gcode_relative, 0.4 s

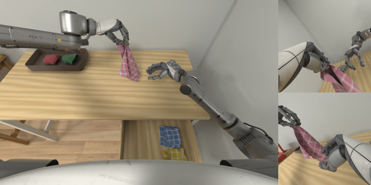R 589 -59 1018, -6 89 -44, 99 11 8, 30, tips 15 28 134, 25 74 135, 6 73 135, -11 74 131. L 657 68 1173, 18 -51 -84, -28 79 -54, 0, tips 17 -43 135, 27 -56 136, 6 -54 137, -11 -52 132. Base. Head 0 56. Camera 127 0 1518, 56 0 -83, 0 -100 0

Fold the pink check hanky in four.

T1 G91 G1 X2.2 Y8.5 Z3.5 A3.8 B1.7 C-0.6 S29.8
T2 G91 G1 X2.2 Y-2.2 Z-0.2 A0.4 B-0.2 C-6.7 S0.0
